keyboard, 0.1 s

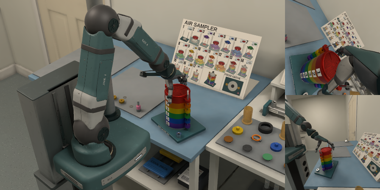R 89 912 1347, 16 98 -8, 44 0 90, 96, tips 13 -25 116, 21 123 113, 4 120 118. Base. Camera 1085, -3 56 83, 100 6 0

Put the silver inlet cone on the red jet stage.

> d4 r16 w2 i1 e1 thumb 1 8 6 index 0 -5 3 middle 0 -10 6
